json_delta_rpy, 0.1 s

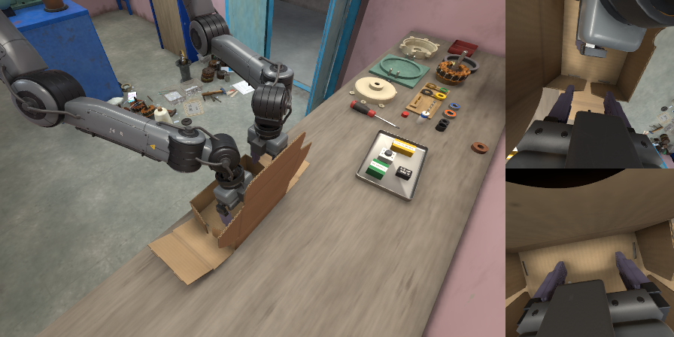R 581 -22 798, 28 2 -96, 6 -100 0, 94. L 543 109 864, 1 0 -100, -100 -6 -1, 58. Base. Camera 827 -270 1409, -42 48 -77, 74 68 2

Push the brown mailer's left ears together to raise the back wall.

{"left": {"position": {"x": 1.2, "y": -2.6, "z": -1.8}, "rotation": {"roll": -0.1, "pitch": 1.7, "yaw": -0.4}, "grip": 0.50}}
